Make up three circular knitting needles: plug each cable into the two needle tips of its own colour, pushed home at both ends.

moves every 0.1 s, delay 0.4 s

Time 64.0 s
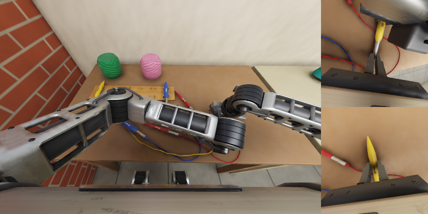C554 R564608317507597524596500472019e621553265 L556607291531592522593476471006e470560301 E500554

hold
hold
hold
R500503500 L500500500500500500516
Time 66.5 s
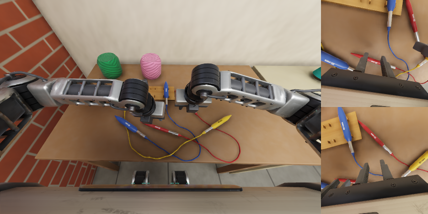C554 R524593323501595533600500498033e594556297 L493599314518595525597486482036e410549302 E500554

R446504507503490501500 L452500528500497503500
R447506507503490501500 L451500529500497503500e482488482
R447508506502490501500 L452501530500497503500e484488484
R447510506502490501500 L452501531501497503500
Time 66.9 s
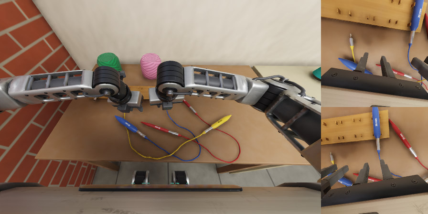C554 R501592326496594535599500513033e574555306 L471599326514596525598489485036e394544291 E500554

R447513506502490501500 L453501531500497503500
R449514506503490502500 L454501532500498502500
R453514505502491502500 L455502533500498502500
R460513505502492501500 L456502534500497503500
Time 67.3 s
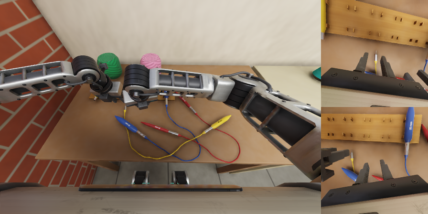C554 R478594328490592537596499527033e555554309 L450599338509596525599493490036e386539283 E500554

R473509504501495501500 L460502533500497503500
R486505502501497501500 L466502530501498503500
L478501520
R499501500 L488500510500499501500
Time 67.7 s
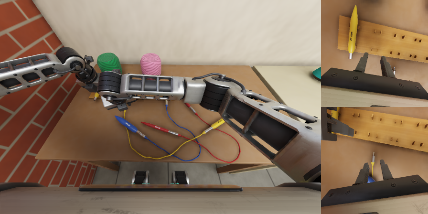C554 R456600331484591538591500540033e537554306 L430600352505597526600496493036e384538281 E500554

L496500504
hold
hold
hold
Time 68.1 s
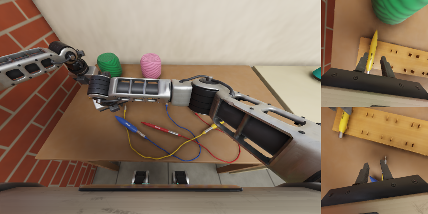C554 R448602332481590538589499545033e531553304 L416600364501597526600500496036e386538284 E500554

R500498500500500500536
R500496500
R500495500
R500496500
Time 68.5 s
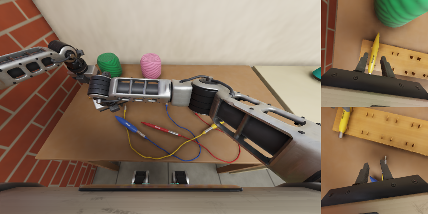C554 R448602332481590538589499545033e531554304 L415600365501597526600500497036e387538285 E500554

R500497500
hold
hold
hold
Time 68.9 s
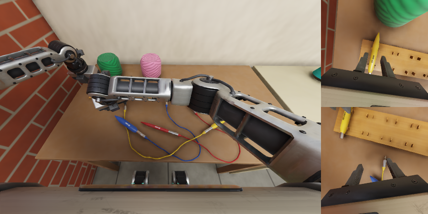C554 R448601332481590538589499545069e531553304 L415600365501597526600500497036e387538285 E500554

R503501501500503500460 L499504500500500500496
R505502502500507500460 L499509500
R509505502500513500460 L500515499
R512507502500517500484 L500517499
R513507503500519501500 L500513500501499500500
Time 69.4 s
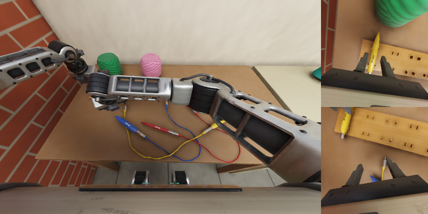C554 R448600332481590538589499545069e531553305 L415600365501597526600500497036e387538285 E500554

R512508503500518501500 L500508500
R509512502500513500500 L500503500500500500500
R504516500500507500500 L500501500
R502514500
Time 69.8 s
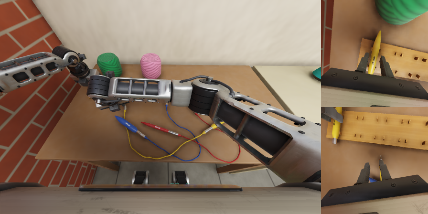C554 R452602332488590541596500529022e531554304 L415606365501597526600500497032e387540285 E500554

R500509500
R500505500
hold
hold
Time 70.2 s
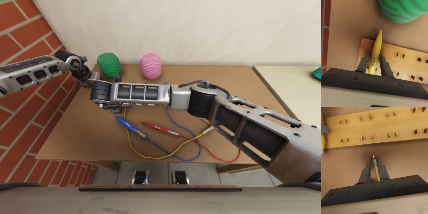C554 R456607333495590543599501510022e530557302 L414608365501597526600500497032e387541285 E500554

R500500501500500499478 L500500500500500500468
hold
R500500500
hold
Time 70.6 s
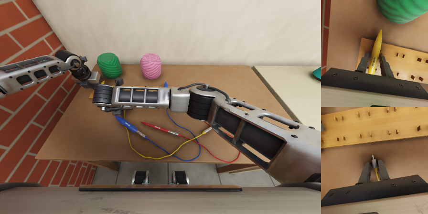C554 R456610333495590543600501510022e530558302 L415608365501597526600500497032e387541285 E500554

hold
R500498500 L500498500
R500495500499499501500 L500494500
R500492500499496501500 L500486500
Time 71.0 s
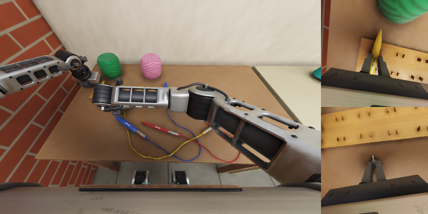C554 R456610333496590543600500510011e530558302 L415608365501597526600500497018e387541285 E500554

R500490501500491502500 L500479500500499500500
R499492501500486503500 L501479498500496500500
R500496501499483503500 L502482495500493500500
R500498501499481503500 L503489492500488500500
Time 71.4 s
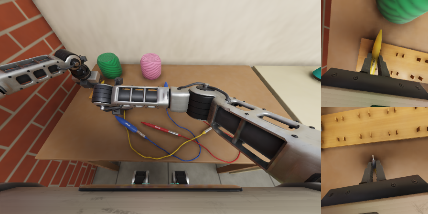C554 R456609333495590543599500510011e530557302 L415607365501597526600500497018e387541285 E500554

R500498501499481504500 L504496489500484500500e497495497
R500499500498481504500 L504500487500481500500
R500499500498481503500 L505501486500480500500
R501500500498480503500 L505503486499480500500
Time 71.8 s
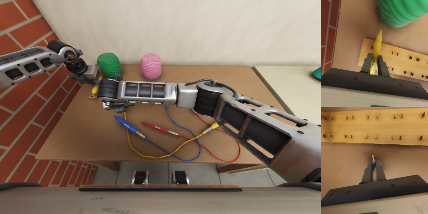C554 R456606334485590540596504529011e536556305 L415599364499596526600500503018e386538284 E500554

R501500500497480503500 L505503487499481500500
R501499500497481503500 L505502487500481500500
R501499500497481503500 L505502486500480500500
R502500500497481503500 L505503486500480500500
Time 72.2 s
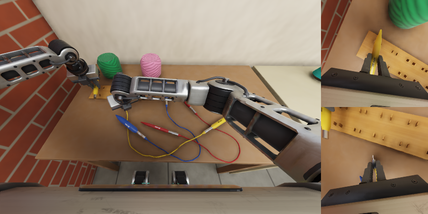C554 R456605334470590531584509554011e544556307 L417598358492596525596500529018e385537283 E500554

R502500499497480502500 L505503487500481500500
R502500499497480502500 L505504486500481500500
R503501499497481502500 L505504486499480500500
R503501499497481501500 L505504486499480500500
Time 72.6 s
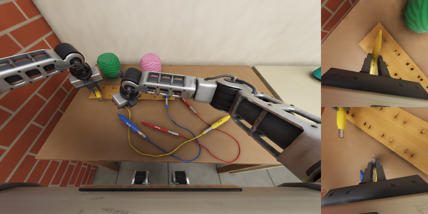C554 R456605334459589517564515575011e549556308 L419599352485596522583500555018e385538282 E500554

R503501499497480501500 L505504487500480500500
R503501499497480501500 L505505486500481500500
R503501498497481501500 L505505486500481500500e502502502
R502502499497485500500 L505505487500480500500e502500503
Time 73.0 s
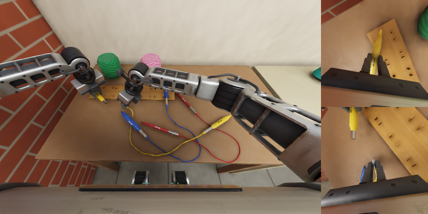C554 R457605333453588500540521589011e550556308 L421600347480597517564500577018e386539283 E500554

R502503499498489500500 L505505487500480500500
R501503500499494500500 L506506487500481500500
R501502500500497500500 L507507487500482500500
L509508490500485500500
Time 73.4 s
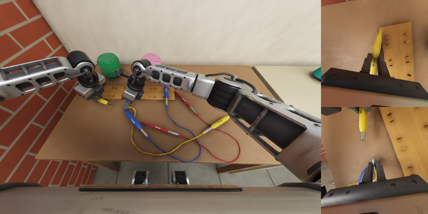C554 R458606333454587482513526596011e547555308 L423602341476596510539500592018e386541284 E500554

R500501500 L511508493500490500500
R500501500 L511507496500495500500
L509506498
L506503500
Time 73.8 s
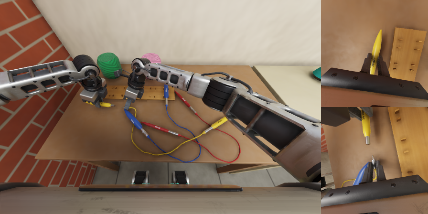C554 R459607333457587476502528596011e543555307 L426605335474596503512500599018e388542285 E500554

hold
hold
L500500500
hold
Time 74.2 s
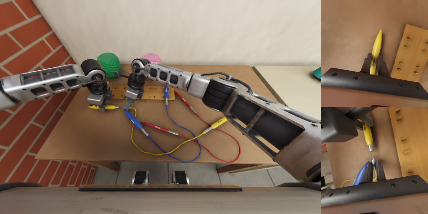C554 R459607333457587476502528596011e543555307 L430608333473596501502500600018e390544287 E500554

hold
R499500500
R497500500
R495500500
R495500500
R493500500 L501500500500500499500
R492500500500500501500 L502500500
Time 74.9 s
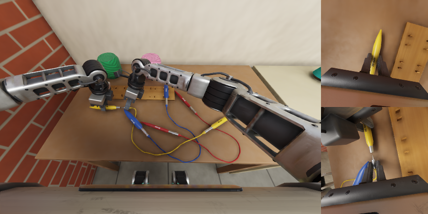C554 R459607333457587476502528596011e543555307 L431608333473596501502500600018e390544287 E500554

R491500500 L504500500500500498500
R489499500500500502500 L507500500
R488499500500500503500 L508500500500500497500
R487498499 L510500500
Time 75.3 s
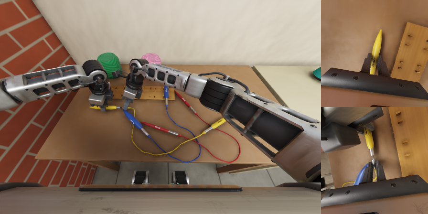C554 R456607333457587476502528596011e541554307 L431608333474596501502500600018e390544287 E500554

R489498499500501503500 L509500499500501496500
R489498498501501504500 L511500499
hold
R491498498 L511499500
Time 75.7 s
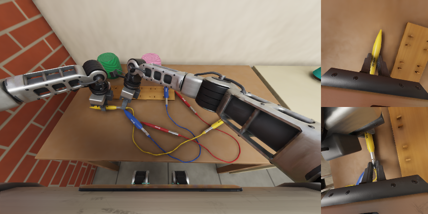C554 R454607333457587475501528596011e537554306 L431608333474597500501500600018e390545287 E500554

R493498498500501502500 L508499500500502497500
R496498498500501501500 L505498500500502499500
R499499498500500501500 L502498499500501500500
R501499499500500500500 L499498500500501501500
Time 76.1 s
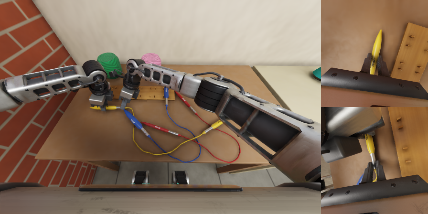C554 R454607333456587476501528596011e537554306 L431609333474597500500500600018e390545287 E500554

R502500499500500499500
L498499500
hold
hold
